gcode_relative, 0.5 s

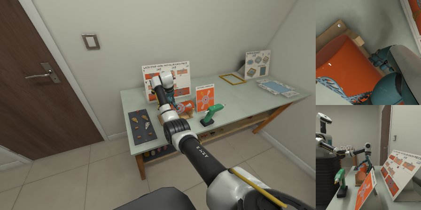R 566 -328 90, -64 -34 -69, 74 0 -68, 87, tips 15 -3 125, 21 98 126, 4 100 125, -13 99 122, -27 97 106. Base. Camera 122 -33 594, 68 -27 -68, -34 -94 3

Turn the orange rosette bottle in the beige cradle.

G91 G1 X-0.4 Y0.2 Z0.3 A0.0 B0.0 C0.0 S58.8
M100 (thumb) 0.9 24.9 0.1
M100 (index) -0.6 -13.8 1.0
M100 (middle) -0.2 -8.5 -0.1
M100 (ring) 0.1 -6.7 -0.1
M100 (little) 1.0 -6.0 2.7
